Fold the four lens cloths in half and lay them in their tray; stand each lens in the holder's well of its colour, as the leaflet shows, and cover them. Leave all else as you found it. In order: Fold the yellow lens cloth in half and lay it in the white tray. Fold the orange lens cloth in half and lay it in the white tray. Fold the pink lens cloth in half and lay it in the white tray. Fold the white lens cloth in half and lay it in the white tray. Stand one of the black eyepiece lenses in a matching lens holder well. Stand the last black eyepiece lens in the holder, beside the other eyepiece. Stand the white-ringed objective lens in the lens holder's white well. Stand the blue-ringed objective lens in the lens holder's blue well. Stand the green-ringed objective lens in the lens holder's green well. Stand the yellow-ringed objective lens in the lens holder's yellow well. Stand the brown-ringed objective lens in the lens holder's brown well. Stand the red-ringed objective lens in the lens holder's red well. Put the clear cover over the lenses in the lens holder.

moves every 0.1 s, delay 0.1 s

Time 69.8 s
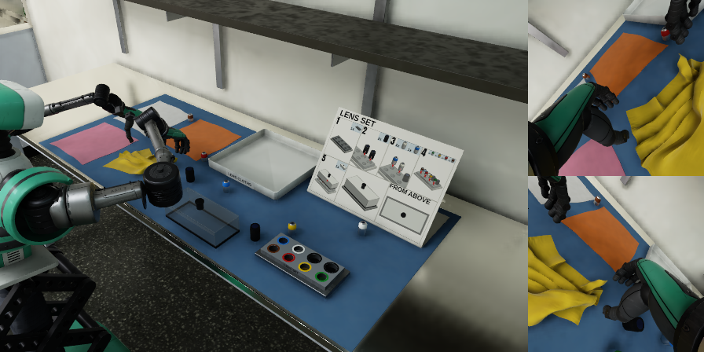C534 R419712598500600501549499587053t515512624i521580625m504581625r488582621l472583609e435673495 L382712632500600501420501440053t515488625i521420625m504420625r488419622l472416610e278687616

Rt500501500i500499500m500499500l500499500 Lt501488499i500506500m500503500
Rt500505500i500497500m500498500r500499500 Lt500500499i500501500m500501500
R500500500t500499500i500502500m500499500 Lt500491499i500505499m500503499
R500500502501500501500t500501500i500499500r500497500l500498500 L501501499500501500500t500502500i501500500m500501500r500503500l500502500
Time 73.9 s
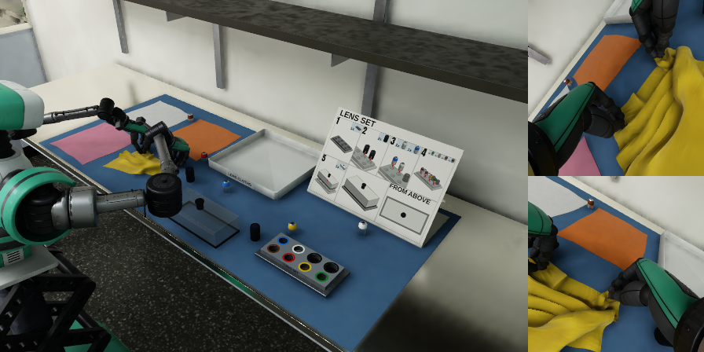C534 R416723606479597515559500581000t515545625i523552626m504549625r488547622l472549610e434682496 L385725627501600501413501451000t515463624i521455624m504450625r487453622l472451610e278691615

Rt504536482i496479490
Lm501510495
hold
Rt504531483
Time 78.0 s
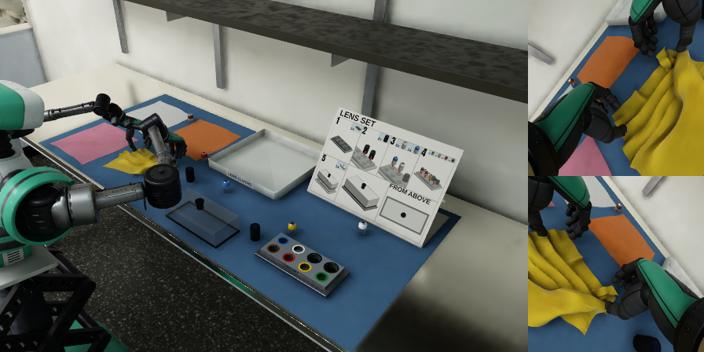C534 R414722603500600500532500595038t515521625i521573626m504574626r488574622l472575610e434677499 L382722627501600501413501451035t515478625i521428626m504428625r487427622l472425610e275690615

R500510500e500501499 L500507500
R500509500 L500507500
R500505500 L500504499
R500504499
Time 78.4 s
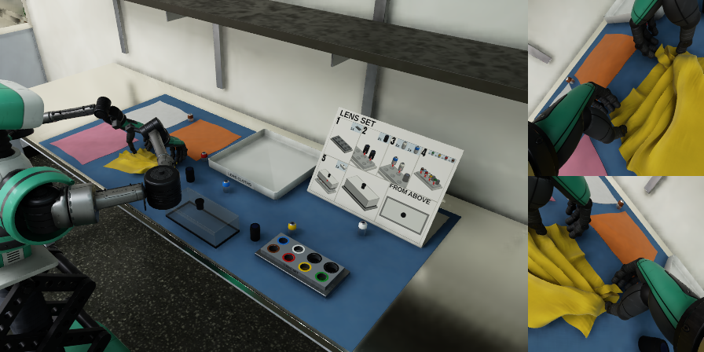C534 R414725603500600500532500595038t514521625i521573626m504574626r488574622l472575610e433678499 L382724627501600501413501451036t515479625i521428626m504428625r487427622l472425610e275691615

Rt501500500 L500500500
hold
hold
Rt502499500
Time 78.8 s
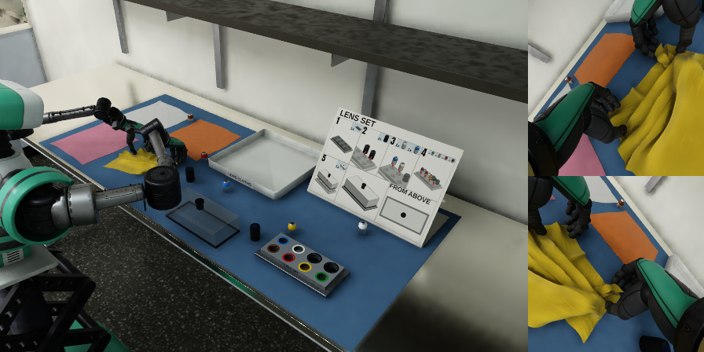C534 R414725603500600500532500595037t514521624i521573626m504573626r488574622l472575610e434678498 L382725627501600501413501451035t515478625i521428626m504428625r487428622l472425610e275691615

Rt501504500i500494500m500495500r500496500l500497500 Lt500493500i500504500m500504500r500504500l500503500
Rt501505500i500493500m500494500r500495500l500496500 Lt500492500i500506500m500505500r500505500l500504500
Ri500493500m500494500r500495500l500496500 Lm500505500r500505500l500505500
Rt500505500i500493500m500494500r500495500l500495500 Lt500493499i500506500m500505500r500505500l501505500
Rt500505500i500493500m500494500r500495500l500495500 Lt500494500i500506500m500505500r500505500l501506500
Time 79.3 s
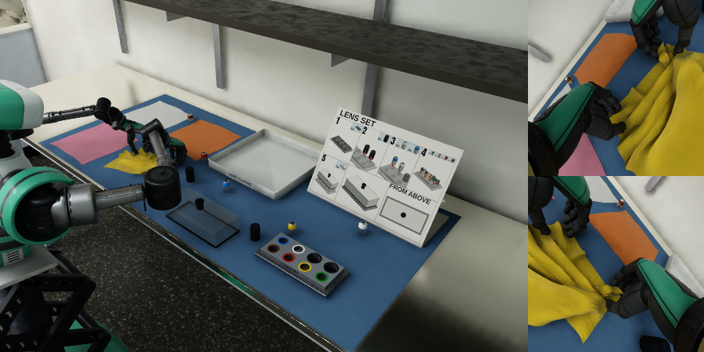C534 R414725603500600500532500595026t515525624i521565626m504566626r488568622l472570610e434678498 L382724627501600501413501451021t515471625i521434626m504434625r487433622l472431610e275691615

Ri500493500m500494500r500495500l501494500 Lt500495500i500506500m500505500r500505500l500506500
Rt501505500i500493500m500494500r500495500l501494500 Lt500496500i500506500m500505500r500505500l500506500
Rt501506500i500493500m500494500r500495500l500494500 Lt500495500i500506500m500505500r500505500l500506500
Ri500492499m500494499r500495500l500494500 Lt500495500i500507500m500505500r500505500l500506500
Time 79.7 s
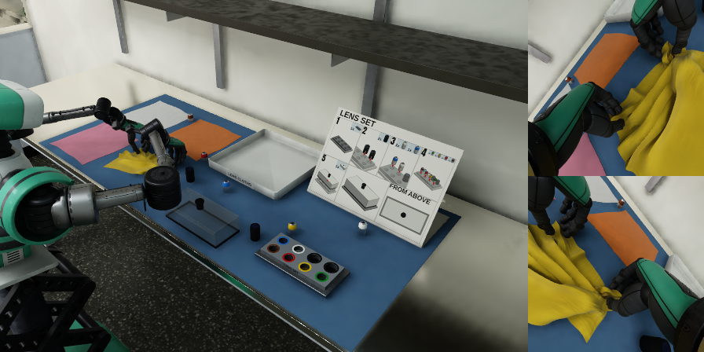C534 R414725603500600500532500595012t515530625i521556626m504558626r488560622l472562610e434678498 L382724627501600501413501451007t515464625i521442626m504441625r487441622l472439610e275691615

Rt500506500i500492499m500494500r500495500l500494500 Lt500495500i500507500m500505500r500505500l500506500
Rt500507499i500493498m500494499r500495500l500494500 Lt500494500i500507499m500505500r500505500l500506500
Rt500509499i500494498m500494499r500495500l500494500 Lt500493500i500509498m500506500r500506500l500506500
Rt500509499i500496499m500494499r500495500l500494500 Lt500492499i500504499m500506500r500506500l500506500
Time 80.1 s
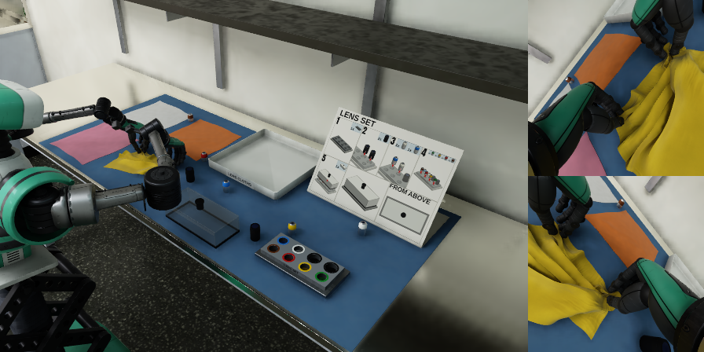C534 R414725603500600500532500595003t515533625i521549625m504552625r487555622l472555610e434678498 L382724627501600501413501451001t515462626i522446627m504445626r487446622l472446610e275691615

Rt500503499m500495500r500495500l500494499 Lt500497499i499503499m500507499r500506500l501505499
Rt500507498i499498499m501499499r500493500 Lt500493498i499505498m500503498r500505500
Rt501513496i499495498m501497498 Lt501488496i499507497m500503497
Rt501515496i499494498 Lt502483495i499508497m500504497
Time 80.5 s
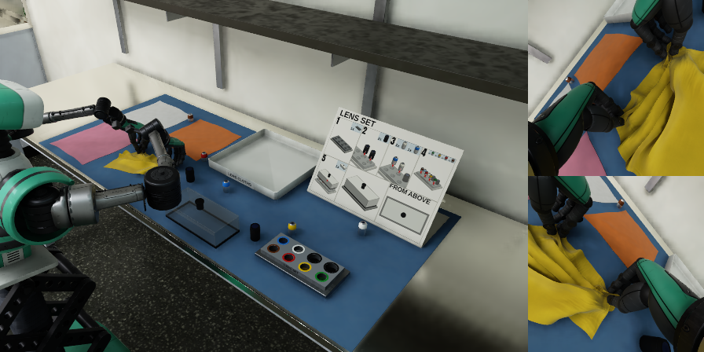C534 R414725603500600500532500595001t515534625i521550625m504550625r487547622l472549609e434678498 L382724627501600501413501451000t514463626i521449626m504447626r487453622l473451609e275691615

hold
hold
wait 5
R500498500 L500499500
R500496500 L499497500
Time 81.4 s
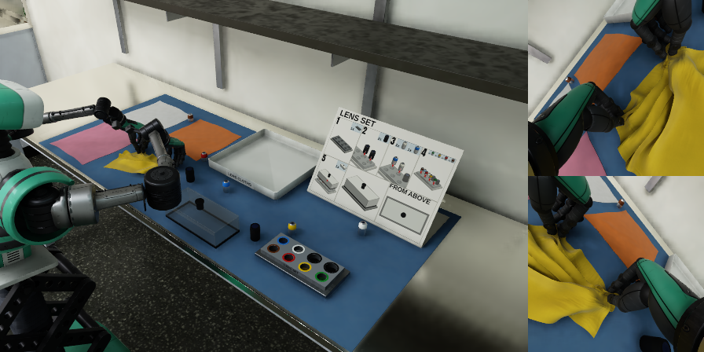C534 R414725603500600500532500595000t515535625i521550626m504550626r487546622l472549609e434678498 L382724627501600501413501451000t514463626i521449626m503448626r487453622l473451609e275691615

R500493500500501500500 L499494501
R500492499 L499491501500499500500
R500490499500501500500 L499490500
R500489498500501500500 L499489500
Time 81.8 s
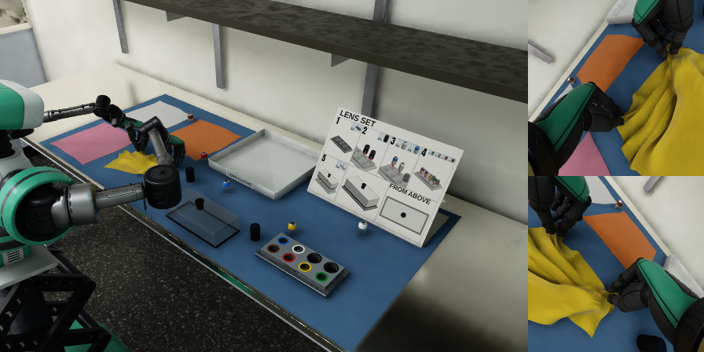C534 R414721603500600500534500594000t515535625i521550626m504550626r487546622l472549609e434677498 L381721627501600501413501450000t514463626i521449626m503447626r487453622l473451609e275690615

R500488499 L499488500
R500487499500501500500 L499487501500499500500
R501487499500501500500 L499488501
R500487498500501500500 L499488501500499500500
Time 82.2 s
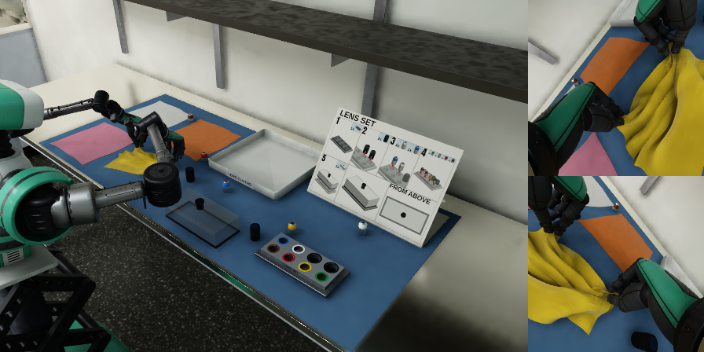C534 R414717602500600500535500594000t515535625i521550626m504550626r487546622l472549609e434675498 L381716628501600501414501450000t514463626i521449626m503447626r487453622l473451609e276689616

R500488498500501500500 L499488500
R500489498500501500500 L499488500500499500500
R501490499500501500500 L499490500
R501491499500501500500 L500491501
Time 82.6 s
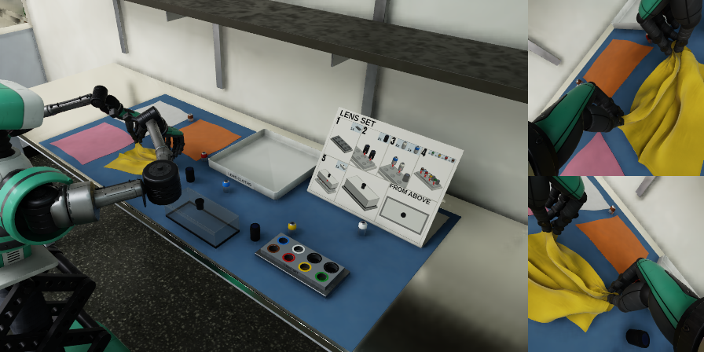C534 R415713602500600500536500593000t515535625i521550626m504550626r487546622l472549609e434673498 L381712628501600501414501449000t514463626i521449626m503447626r487453622l473451609e276687616

R500492499500501500500 L500492501
R500494499 L499494500500499500500e500494501
R500496500 L499497500
hold
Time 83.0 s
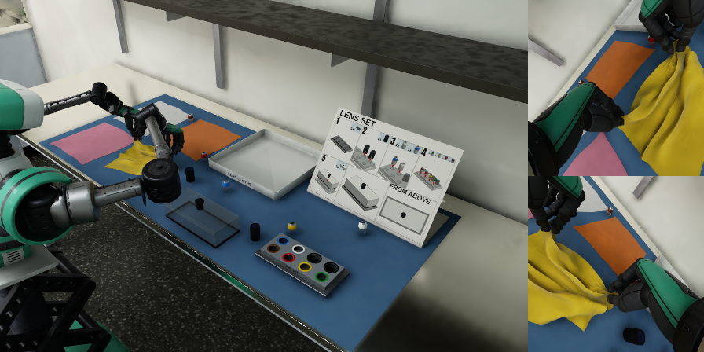C534 R415710601500600500537500593000t515535625i521550626m504550626r487546622l472549609e434672498 L381710628501600501415501448000t514463626i521449626m503447626r487453622l473451609e276685616

hold
hold
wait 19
R499496498500501500500 L499495499
R499491497501502500500 L497491499500499499500
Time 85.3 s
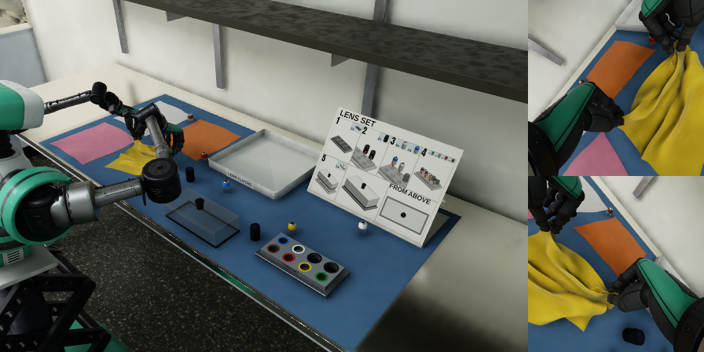C534 R415710601500600500537500593000t515535625i521550626m504550626r487546622l472549609e434672498 L380709628501600501415501448000t514463626i521449626m503448626r487453622l473451609e276685616

R499486495501503499500 L496486499501498499500
R499484494501503499500 L495484499501497499500
R499482494502503499500 L495481498501497499500
R499480494502503499500 L495480498501497498500
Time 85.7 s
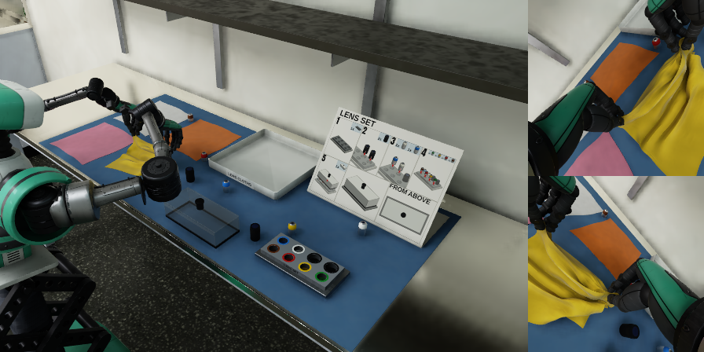C534 R414704599501600502541497591000t515535625i521550626m504550626r487546622l472549609e434669497 L379703628502600502416503445000t514463626i521449626m503448626r487453622l473451609e275683616

R499478494502504499500 L495478498501497498500
R499475493502504499500 L494476499501497498500
R498474493502503499500 L494474499501497499500
R498474493502503499500 L495474499501497499500
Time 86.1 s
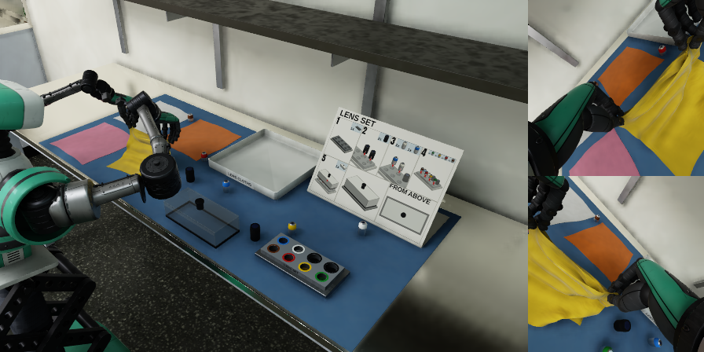C534 R414694597503600506546494589000t515535625i521550626m504550625r487546622l472549609e434665495 L377694627505600504419506442000t514463626i521449626m503448626r487453622l473451609e275681617

R499473494502503499500 L496472499501497498500
R499472495502503499500 L496472499502498498500
R499471496502502498500 L496472499502498498500
R499471496502501498500 L497472499502499498500e502486500
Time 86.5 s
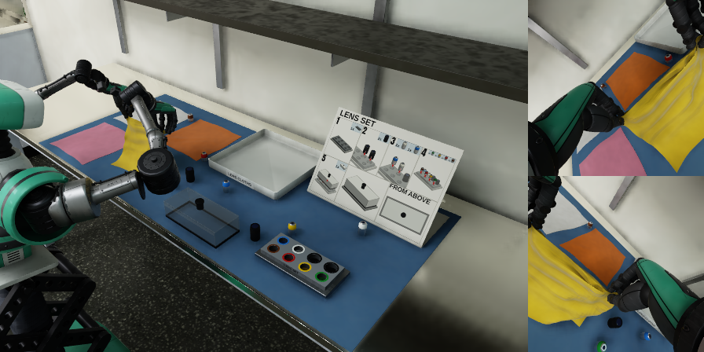C534 R413682595505599509549490587000t515536625i521550626m504550625r487546622l472549609e433661495 L375682626508599506421510439000t514463626i521449626m503448626r487453622l473451609e276677617

R499472495502501498500 L497472500501499498500e503487500
R499473495502501499500 L497472500501499498500e504488500
R500474496502501499500 L497474500501499499500
R500474497502501499500 L498475500502499499500
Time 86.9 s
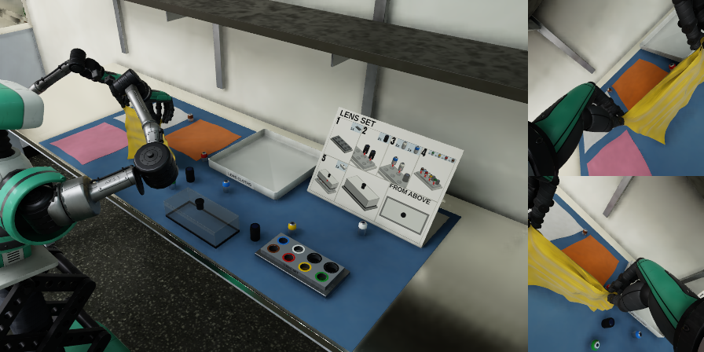C534 R413671594506599512550486586000t515536625i522550626m504550625r487546622l472549609e432657494 L375671626510599508422513438000t514463626i521449626m503448626r487453622l473451609e278672617

R500476497501501498500 L498476500502499499500
R500477497501501498500 L498478500502499498500
R500480498 L498480501
R500482498501500499500 L498483501501500499500
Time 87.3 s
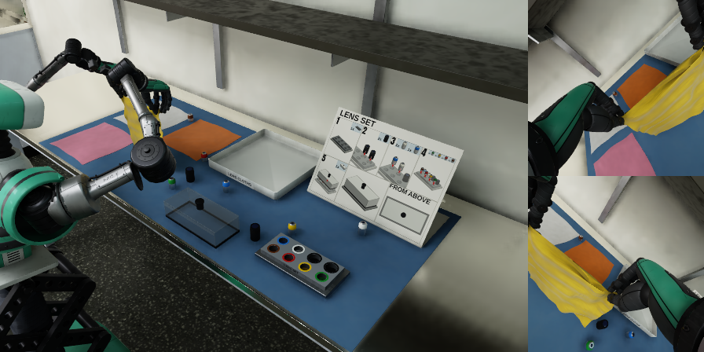C534 R412663593508599514551484585000t515536625i522550626m504550625r487546622l472549609e431653495 L375663626512599510423516438000t514462626i521449626m503448626r487453622l473451609e280669617

R501485499501500499500 L499485501501500499500
R501488499 L499488501
R501493499
hold
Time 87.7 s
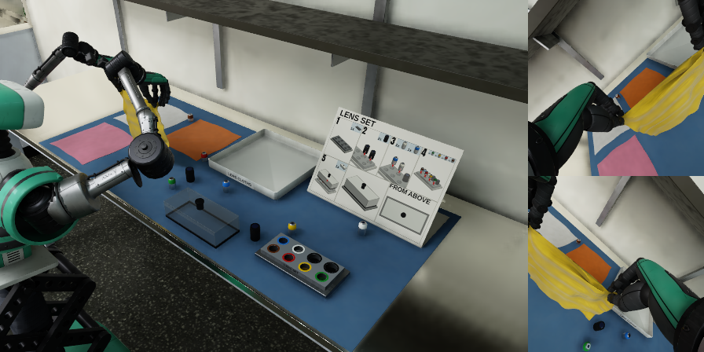C534 R412658593509599515551483585000t515536625i522550626m504550625r487546622l472549609e430651495 L375658626514599511423517438000t514462626i521449626m503448626r487453622l473451609e281667617

hold
hold
hold
hold
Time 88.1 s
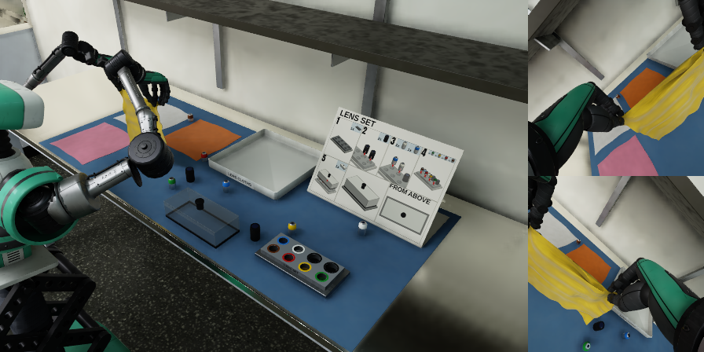C534 R412658593509599515551483585000t515536625i522550626m504550625r487546622l472549609e430651495 L375658626514599511423517438000t515462626i521449626m503448626r487453622l473451609e281667616

hold
hold
hold
hold
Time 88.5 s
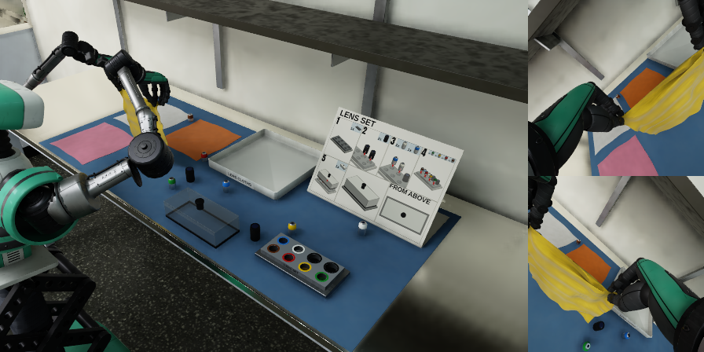C534 R412658593509599515551483585000t515536625i522550626m504550625r487546622l472549609e430651495 L375658626514599511423517438000t515462626i521449626m503448626r487453622l473451609e281667617

hold
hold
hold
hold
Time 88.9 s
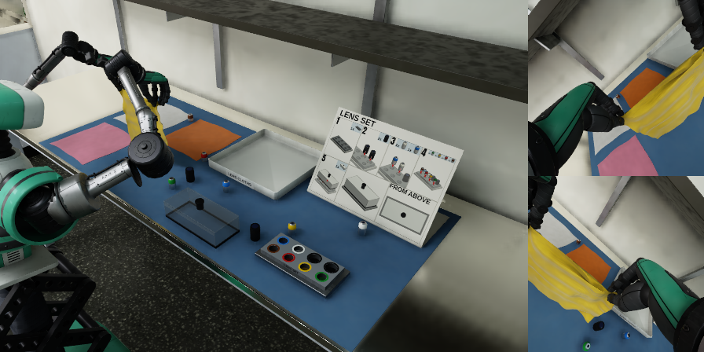C534 R412658593509599515551483585000t515536625i522550626m504550625r487546622l472549609e430651495 L375658626514599511423517438000t515462626i521449626m503448626r487453622l473451609e281667617

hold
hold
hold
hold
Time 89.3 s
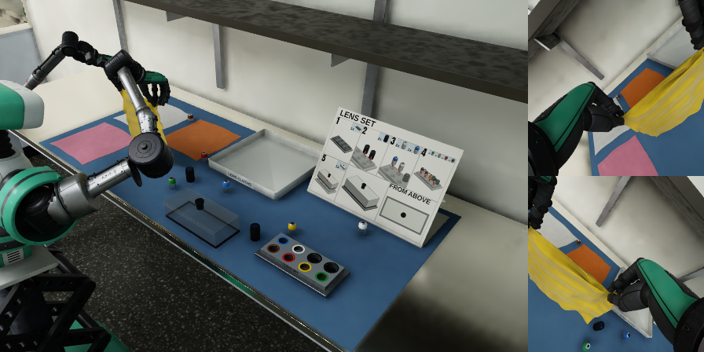C534 R412658593509599515551483585000t515536625i522550626m504550625r487546622l472549609e430651495 L375658626514599511423517438000t515462626i521449626m503448626r487453622l473451609e281667617

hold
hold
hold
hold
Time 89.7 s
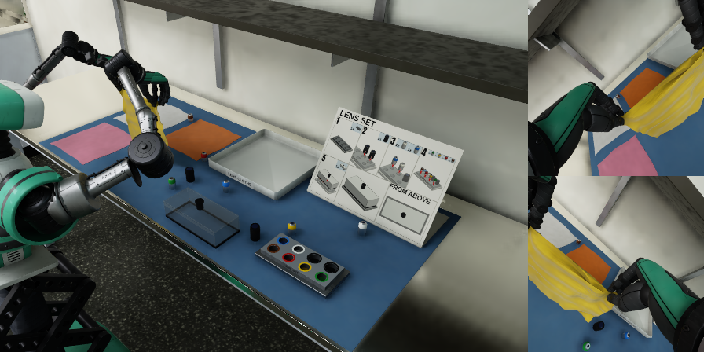C534 R412658593509599515551483585000t515536625i522550626m504550625r487546622l472549609e430651495 L375658626514599511423517438000t515462626i521449626m503448626r487453622l473451609e281667617

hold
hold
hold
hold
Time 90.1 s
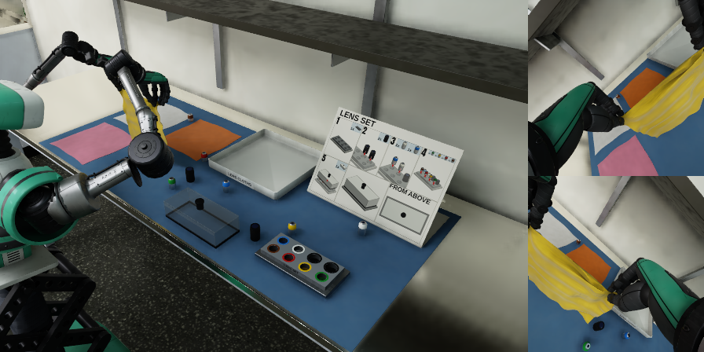C534 R412658593509599515551483585000t515536625i522550626m504550625r487546622l472549609e430651495 L375658626514599511423517438000t515462626i521449626m503448626r487453622l473451609e281667617

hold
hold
B502496500
B506488500
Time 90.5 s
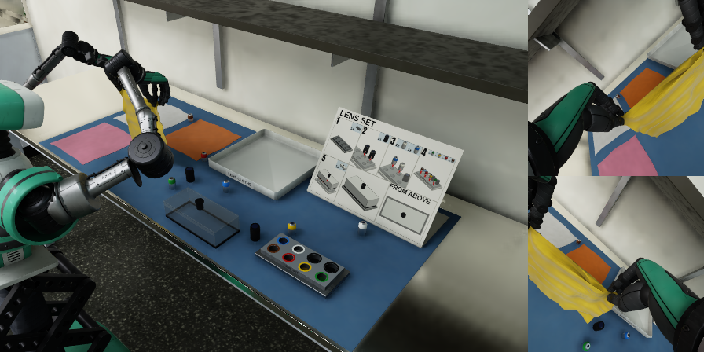C534 R412658593509598515550483585000t515536625i522550626m504550625r487546622l472549609e430651495 L375658626514598511423517438000t515462626i521449626m503448626r487453622l473451609e282667616

B512477500
B518467500
B523457500
B526450500
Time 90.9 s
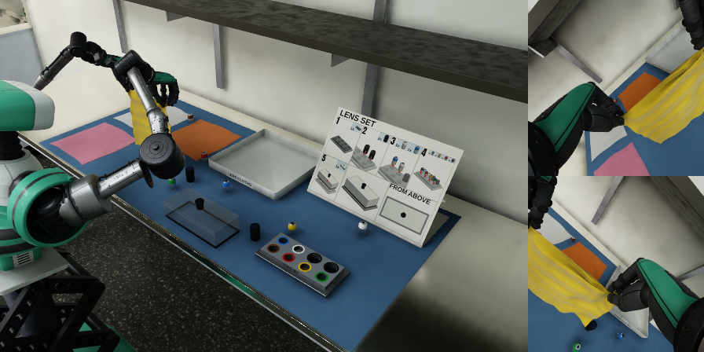C534 R429658589509599515551483585000t515536625i522550626m504550625r487546622l472549609e444651492 L391658622514598511423517438000t515462626i521449626m503448626r487453622l473451609e295667613

L501500501 B529444500
B532440500
B533437500
B533437500
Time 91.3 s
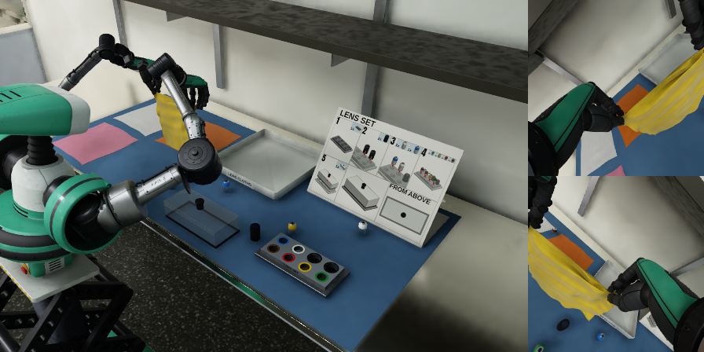C534 R455658583509599515551483585000t515536625i522550626m504550625r487546622l472549609e470651486 L418658616514599511423517438000t515462626i521449626m503448626r487453622l473451609e321667607

B532438499
B530442499
B527448500
B524456500
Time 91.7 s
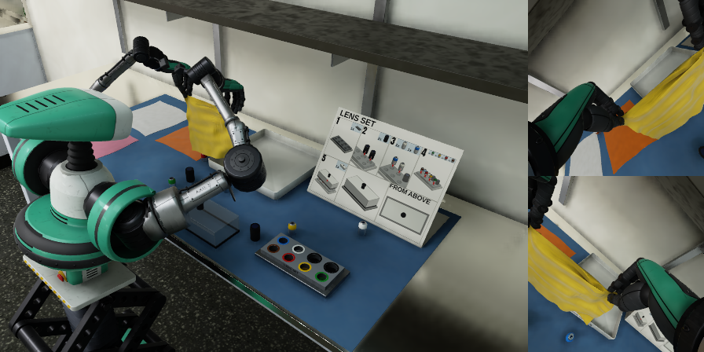C534 R478658577508599515551483584000t515536625i522550626m504550625r487546622l472549609e495651480 L441658610513599511423517438000t515462626i521449626m503448626r487453622l473451609e347667601

B519464500
B513474500
B508485500
hold
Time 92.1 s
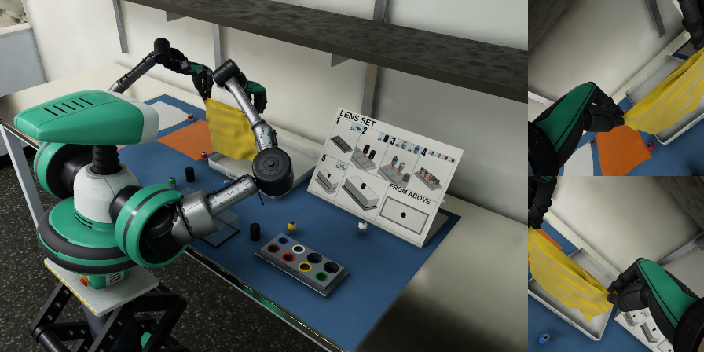C534 R491659575508599515551483585000t515536625i522550626m504550625r487546622l472549609e508651477 L454658607513599511423517438000t515462626i521449626m503448626r487453622l473451609e359667598

hold
hold
hold
hold
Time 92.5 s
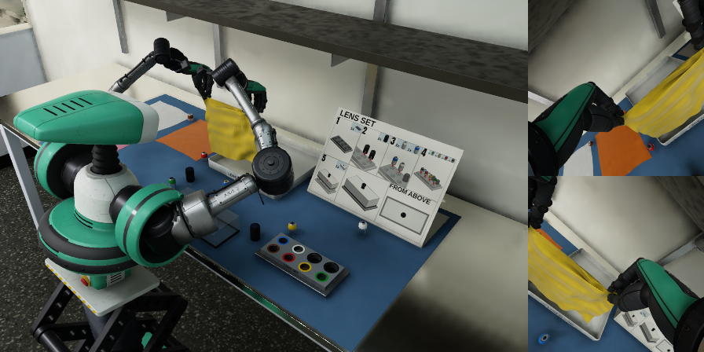C534 R490658575509599515551483585000t515536625i522550626m504550625r487546622l472549609e508651477 L453658608514598511423517438000t515462626i521449626m503448626r487453622l473451609e360667598

R501500499 L501500499
hold
hold
L499500501
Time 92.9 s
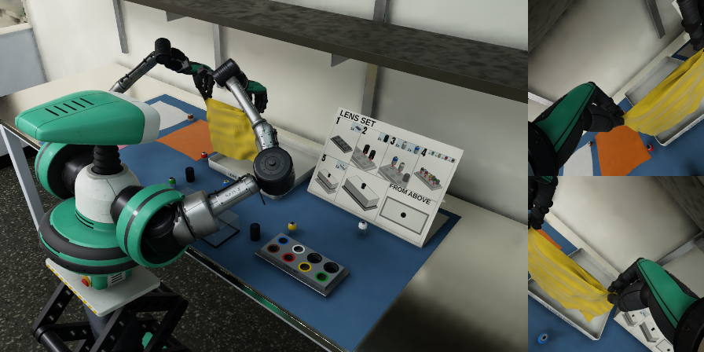C534 R490658575509599515551483584000t515536625i522550626m504550625r487546622l472549609e508650477 L453658607514599511423517438000t515462626i521449626m503448626r487453622l473451609e360667598

hold
hold
hold
hold
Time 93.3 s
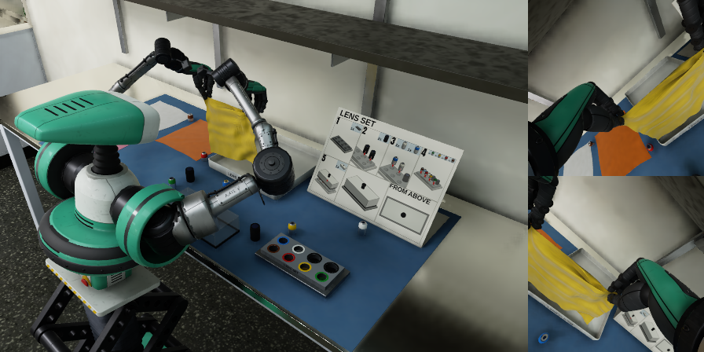C534 R490658575509599515551483584000t515536625i522550626m504550625r487546622l472549609e508650477 L453658607513599511423517438000t515462626i521449626m503448626r487453622l473451609e360667598

hold
hold
hold
hold
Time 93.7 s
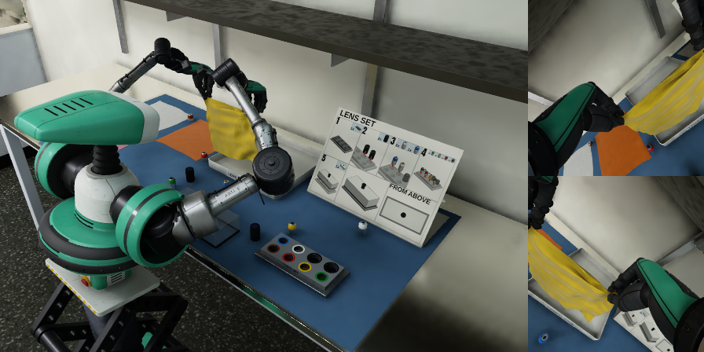C534 R490658575509599515551483584000t515536625i522550626m504550625r487546622l472549609e508650477 L453658607513599511423517438000t515462626i521449626m503448626r487453622l473451609e360667598

hold
hold
hold
hold
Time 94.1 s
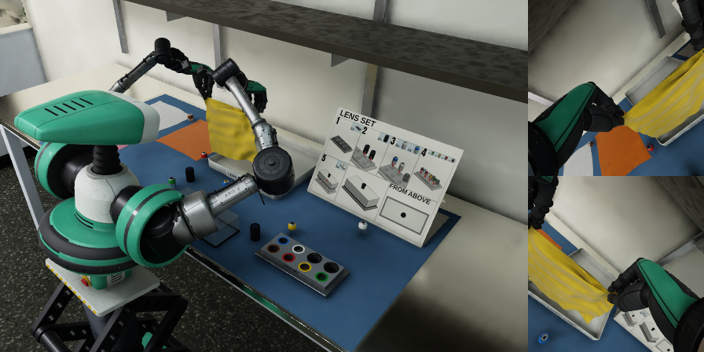C534 R490658575509599515551483584000t515536625i522550626m504550625r487546622l472549609e508650477 L453658607513599511423517438000t515462626i521449626m503448626r487453622l473451609e360667598

hold
hold
hold
R505501501501500500500 L503500501
R509503501501500499500 L507500502501500499500
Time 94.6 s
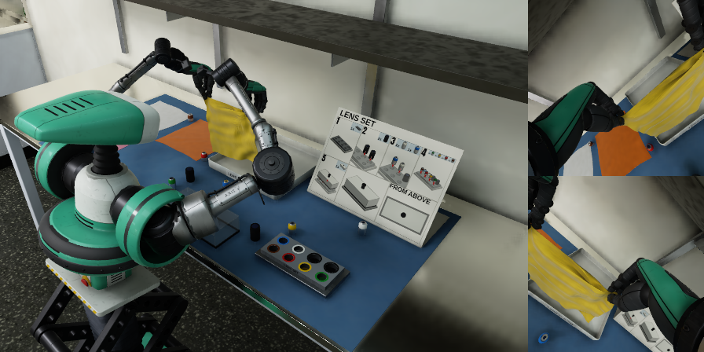C534 R490658575509598515551482584000t515536625i522550626m504550625r487546622l472549609e508651477 L453658608514599511423517438000t515462626i521449626m503448626r487453622l473451609e360666598

R513504502502500499500 L511501502502500498500
R514505502502500499500 L513502503502500498500
R515505503503500498500 L514502503502500498500
R516506503503500498500 L515502504502500498500
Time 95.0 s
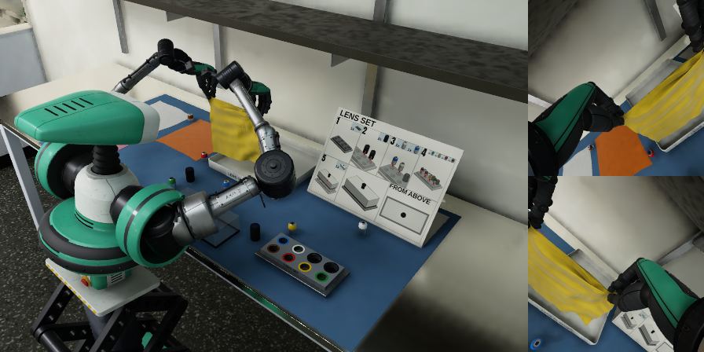C534 R495660576510598517551480584000t515536625i522550626m504550625r487546622l472549609e509653475 L457658608516598513424520439000t515462626i521449626m503448626r487453622l473451609e363667598

R517508503503500498500 L516502504502500497500
R518509504503500498500 L517503504502500497500
R518510504503500498500 L518503504503500497500
R519511505503500498500 L518504505503500497500
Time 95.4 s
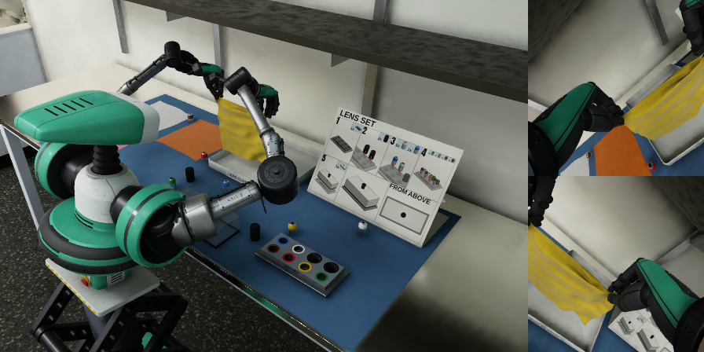C534 R501662578513597522550475583000t515536625i522550626m504550625r487546622l472549609e511656473 L464659610519597515424524439000t515462626i521449626m503448626r487453622l473451609e367667598

R519512505503500498500 L518505506503500496500
R519513506504500497500 L518505507503500496500
R518515507504500497500 L518506507503499496500
R518516508504500497500 L518507508503499497500
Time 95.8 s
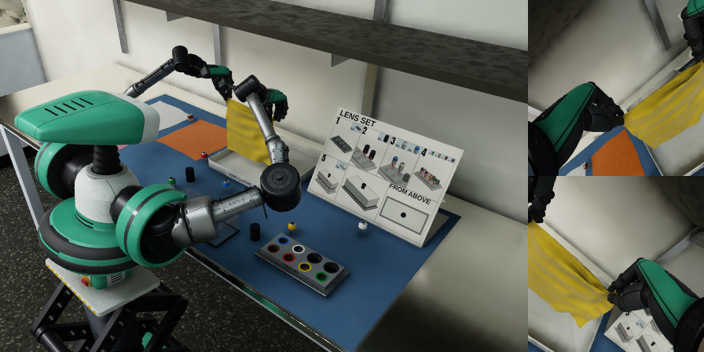C534 R509667580516595526549469582000t515536625i522550626m504550625r487546622l472549609e513660471 L472660612524595519426530440000t515462626i521449626m503448626r487453622l473451609e370669598

R518517508504500498500 L517508508503500497500
R517518508504500498500 L516510509503500496500
R516521508504500498500 L515514508503500496500
R515523508504500497500 L514518509503500496500
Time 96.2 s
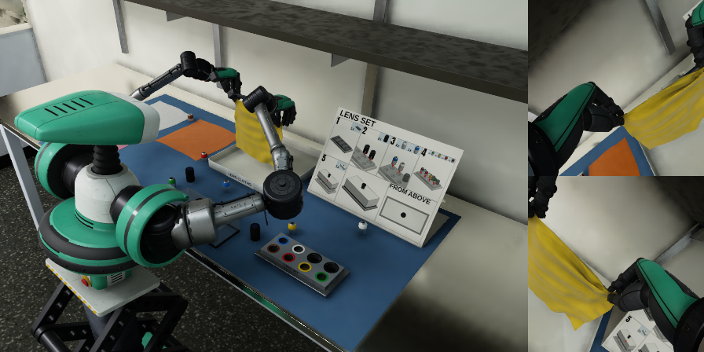C534 R515673584518593531548464580000t515536625i522550626m504550625r487546622l472549609e514664469 L479664615528593522428536441000t515462626i521449626m503448626r487453622l473451609e373672598

R515525509504500497500 L514520510503500497500e500510500
R514525510503500498500 L513522511503500497500e500511500
R514524511503500498500 L513522512503500497500e500510500
R514524512502500498500 L512522514
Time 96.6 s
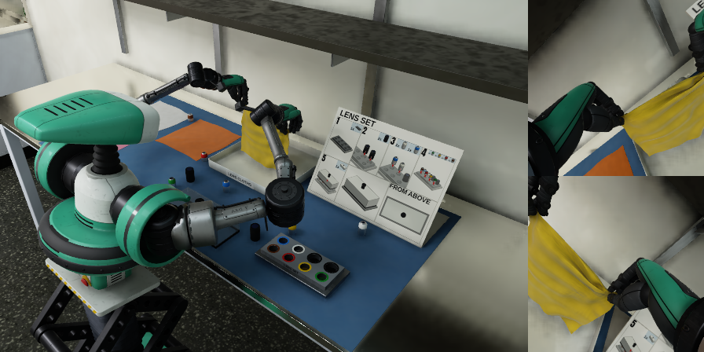C534 R521683588521591535547459578000t515536625i522550626m504550625r487546622l472549609e515669469 L484672619532591526429541443000t515462626i521449626m503448626r487453622l473451609e374676598

R514523514502500498500 L512520515502500498500
R513521515502500499500 L512519515502500498500
R513521515502500499500 L512520515
R514520514 L512520516501500499500
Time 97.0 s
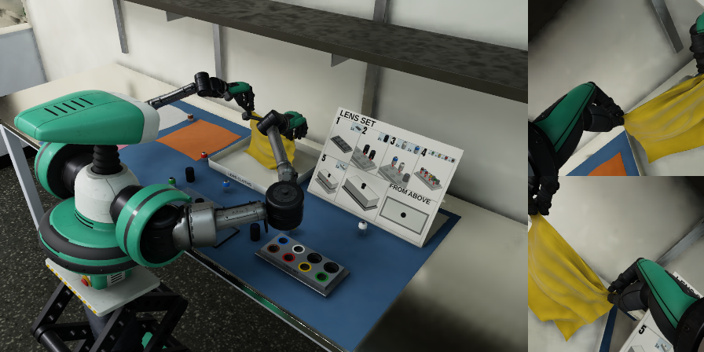C534 R527692594522590538546456577000t515536625i522550626m504550625r487546622l472549609e514673473 L490680625534590528430544444000t515462626i521449626m503448626r487453622l473451609e376679597

R514520514501500499500 L512520516501500499500
R514519514 L512519515501500498500
R513518514502500499500 L511518514502500498500
R512517512 L510518514
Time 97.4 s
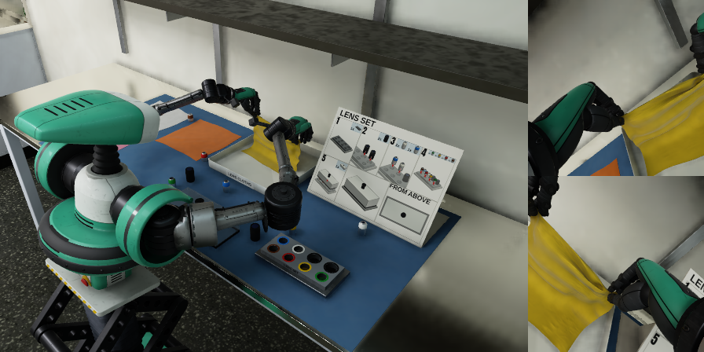C534 R532699600523589540545454576000t515536625i522550626m504550625r487546622l472549609e513676477 L495688631536589529431546444000t515462626i521449626m503448626r487453622l473451609e379683596

R511515511502500498500 L510517514502500499500
R511515511 L511517514
R510515511502501499500 L510516513501499498500
R510514510502501499500 L510515513501499498500
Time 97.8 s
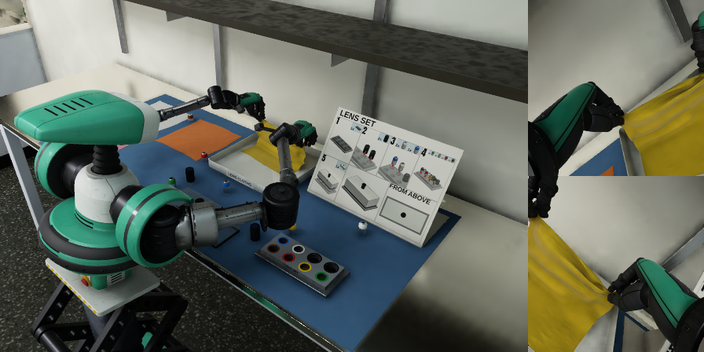C534 R536705605524588541545452575000t515536625i522550626m504550625r487546622l472549609e511679481 L500694636537588530432548445000t515462626i521449626m503448625r487453622l473451609e383685595

R509513509 L509515512502500498500
R509512508501500499500 L509514511
R508511507501500499500 L508514511502500499500
R507510507501500498500 L507513510e507501497
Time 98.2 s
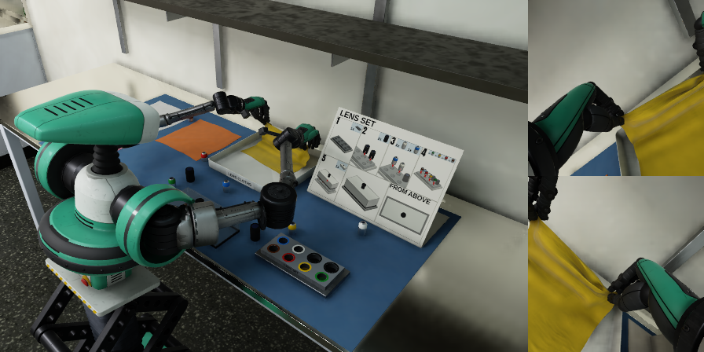C534 R539709608525587543545450574000t515536625i522550626m504550625r487546622l472549609e510681484 L504699641539587532433550446000t515462626i521449626m503448625r487453622l473451609e386687593

R507509506501500498500 L506512509501500499500
R506508506502500499500 L506510509501500498500
R506507505 L506510508
R506506504501500499500 L505509507501500499500
